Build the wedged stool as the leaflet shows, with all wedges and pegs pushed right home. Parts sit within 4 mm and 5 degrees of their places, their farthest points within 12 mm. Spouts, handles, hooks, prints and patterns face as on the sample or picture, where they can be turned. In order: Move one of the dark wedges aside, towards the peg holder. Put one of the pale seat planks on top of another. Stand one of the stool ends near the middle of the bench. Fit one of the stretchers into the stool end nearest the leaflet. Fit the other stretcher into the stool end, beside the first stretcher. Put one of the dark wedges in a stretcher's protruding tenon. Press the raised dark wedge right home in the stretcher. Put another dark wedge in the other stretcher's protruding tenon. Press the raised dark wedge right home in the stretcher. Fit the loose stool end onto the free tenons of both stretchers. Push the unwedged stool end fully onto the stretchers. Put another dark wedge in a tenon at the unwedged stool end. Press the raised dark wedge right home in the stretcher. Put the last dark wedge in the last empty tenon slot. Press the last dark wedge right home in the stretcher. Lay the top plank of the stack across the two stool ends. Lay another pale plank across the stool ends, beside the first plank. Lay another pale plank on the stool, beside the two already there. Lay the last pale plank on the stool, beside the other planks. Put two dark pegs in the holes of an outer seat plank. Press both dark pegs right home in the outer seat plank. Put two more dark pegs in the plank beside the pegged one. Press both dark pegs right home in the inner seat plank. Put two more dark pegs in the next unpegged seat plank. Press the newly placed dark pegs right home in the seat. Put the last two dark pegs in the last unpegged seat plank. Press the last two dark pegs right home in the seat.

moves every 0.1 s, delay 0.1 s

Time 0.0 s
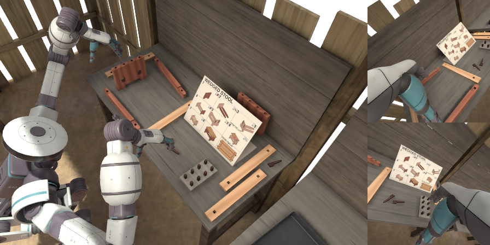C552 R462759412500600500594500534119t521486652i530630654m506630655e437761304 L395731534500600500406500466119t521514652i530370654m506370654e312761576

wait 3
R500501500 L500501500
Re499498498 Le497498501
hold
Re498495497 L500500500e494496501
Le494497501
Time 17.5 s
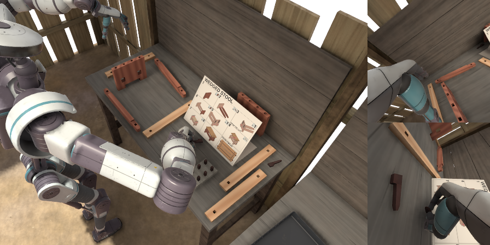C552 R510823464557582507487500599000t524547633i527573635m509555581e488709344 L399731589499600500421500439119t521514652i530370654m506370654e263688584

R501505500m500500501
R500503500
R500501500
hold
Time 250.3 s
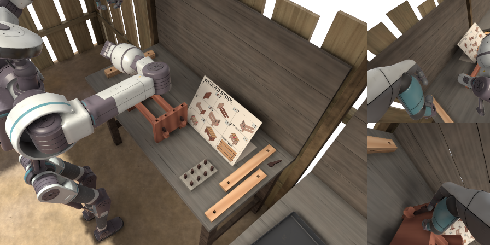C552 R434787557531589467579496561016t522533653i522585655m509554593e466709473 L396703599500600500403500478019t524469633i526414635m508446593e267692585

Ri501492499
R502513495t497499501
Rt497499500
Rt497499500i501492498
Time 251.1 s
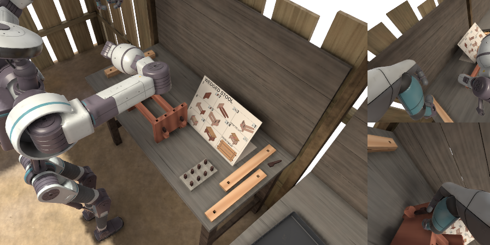C552 R434788557530589466579497561011t522534653i524577653m509554593e466709473 L396703599500600500403500478019t524469633i526414635m508446593e267692585

Ri500503501
R502512495i499505502
R502515495t495497500i499506502
R501519495i499507502
R501524495t495496500i499508502
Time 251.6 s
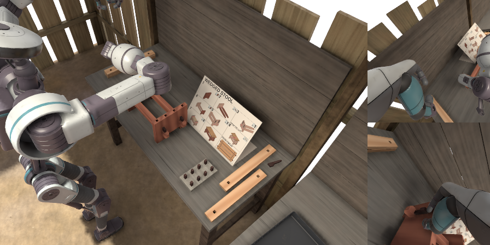C552 R433788557529589466579497561010t522535653i524577653m509554593e466709473 L396703599500600500403500478019t524469633i526414635m508446593e267692585

R502528494t496495501i499507502
R502527494498499502500t496495501i499506502
R502526494
R502526493
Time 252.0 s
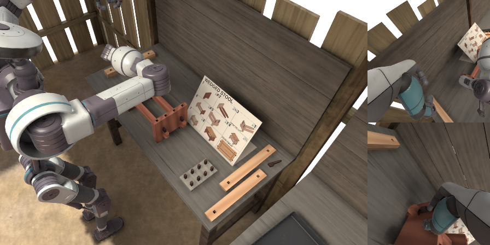C552 R433793557530589466579497561016t521533653i523583655m509554593e465713473 L396703599500600500403500478019t524469633i526414635m508446593e267692585

R503525493e501509497
R505522494
R505519494
Ri500501500
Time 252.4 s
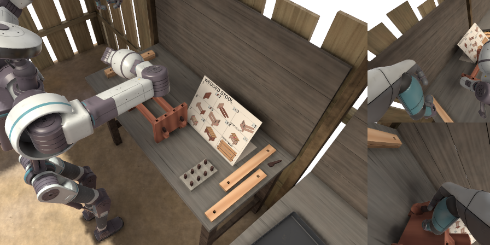C552 R432797556530589467579496561018t522531654i522585655m509554593e465714473 L396702598500600500403500478019t524469633i526414635m508446593e267692585

R505519494t495499499
hold
Ri500500501
R505517494t495500500i500500501
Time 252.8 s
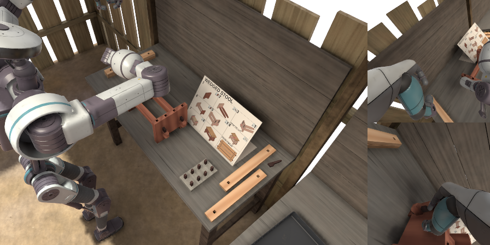C552 R432797556531589467579495561019t522531653i522585655m509554593e465714473 L396703598500600500403500478019t524469633i526414635m508446593e267692585

R504514495t495501500i501499501
R503507497497500502500
R500497500498500502500t494501500
R497483505499500501500t494501500i500498500
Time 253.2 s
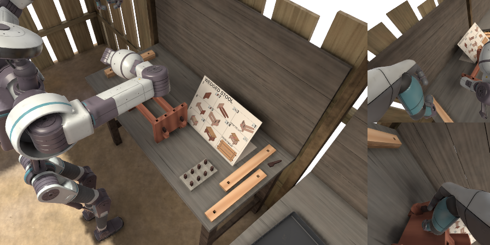C552 R432797556531589467579495561018t522531653i523585655m509554593e465714474 L396703599500600500403500478019t524469633i526414635m508446593e267692585

R493467509t495501499e497493503
R490457511500500500500t499501499e496498503
R490455510t503501500i500500499e496497504
R492458508t504500500
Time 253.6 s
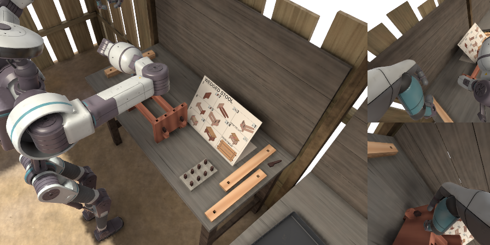C552 R429782560531589467579495561015t517533653i523583655m509554593e464712475 L397702599500600500402500478019t524469633i526414635m508446593e267692585

R496463506
R498473503t502500500
R499482501
R500491500
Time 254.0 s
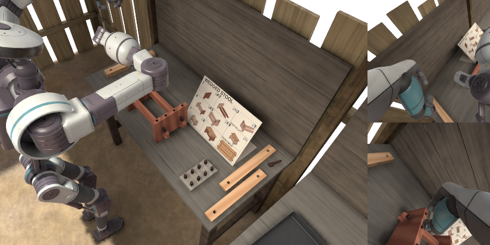C552 R427767562531589467579495561015t521533653i523583654m509554593e463707476 L397703599500600500403500478019t524469633i526414635m508446593e267692585

R500497500
hold
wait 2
R500501500
hold
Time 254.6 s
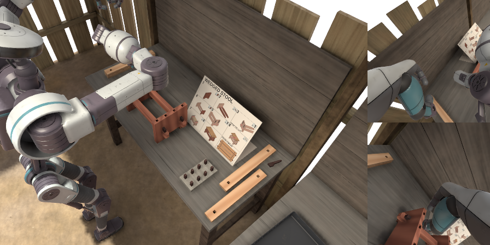C552 R427765562531589467579495561015t521533653i523583654m509554593e463706477 L397703599500600500403500478019t524469633i526414635m508446593e267692585

R500502500
hold
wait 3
B500499500
B500497500
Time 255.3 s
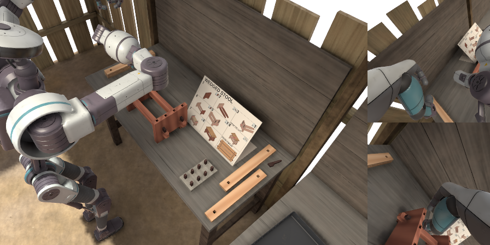C552 R427766562531589467579495561015t521533653i523583654m509554593e463706477 L397703599500600500403500478019t524469633i526414635m508446593e267692585

B501494500
B501492500
B501490500
B501488500
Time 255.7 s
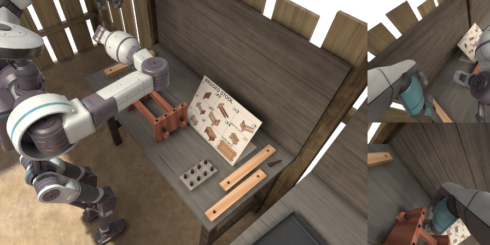C552 R429766561531589467579495561015t521533653i523583654m509554593e465706475 L398703598500600500403500478019t524469633i526414635m508446593e268692583

B502486500
B502484500
B502481500
B502479500
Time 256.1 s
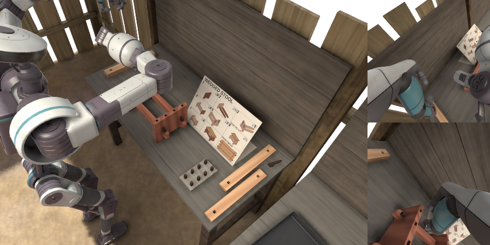C552 R433766556531589467579495561015t521533653i523583654m509554593e469706471 L402703593500600500403500478019t524469633i526414635m508446593e272692579

B502478500
B502476500
B503474500
B503472500
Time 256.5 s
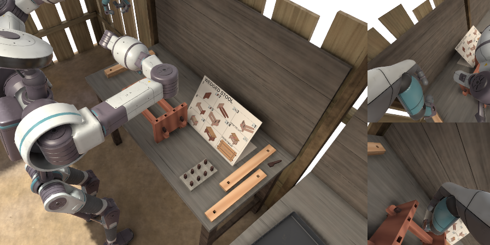C552 R440766549531589467579496561015t521533653i523583654m509554593e475706464 L409703586500600500402500478019t524469633i526414635m508446593e279692572

B503471500
B503470500
B504468499
B504466499
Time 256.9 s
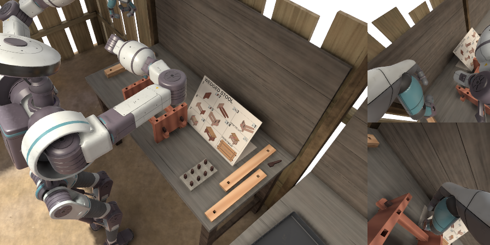C552 R448766541531589467579496561015t521533653i523583654m509554593e484706455 L418703578500600500403500478019t524469633i526414635m508446593e288692563

B504465500
B503464500
B504463500
B504462500
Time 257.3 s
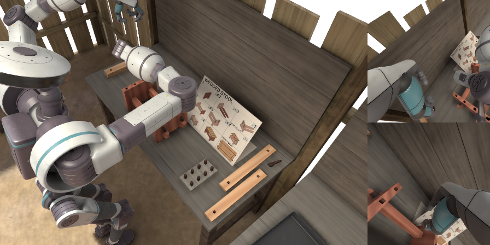C552 R459766530531589467579496561015t521533653i523583654m509554593e495706444 L429703567500600500402500478019t524469633i526414635m508446593e298692553

B504461500
B504461500
B504460500
B504460500
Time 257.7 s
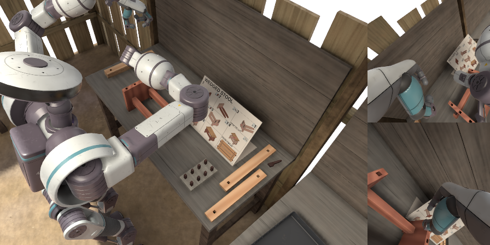C552 R471766518531589467579496561015t521533653i523583654m509554593e506706432 L440703555500600500402500478019t524469633i526414635m508446593e310692541

B505459500
B505459500
B504459500
B504459499
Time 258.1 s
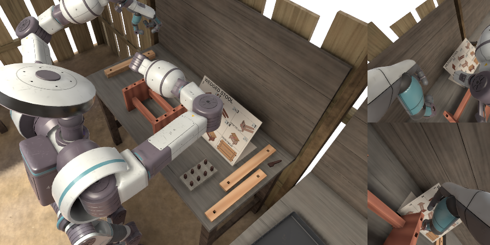C552 R483766505531589467579495561015t521533653i523583654m509554593e519706420 L452703542500600500402500478019t524469633i526414635m508446593e322692528

B504458499
B504459500
B504460500
B505460500
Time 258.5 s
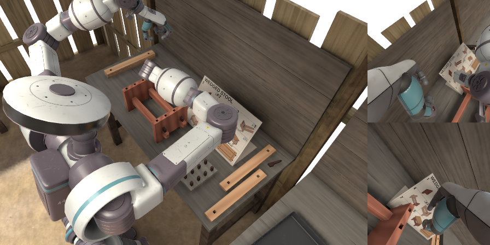C552 R496766492531589467579496561015t521533653i523583654m509554593e531706407 L465703529500600500402500478019t524469633i526414635m508446593e335692516

B505460500
B504461500
B504462500
B504463500
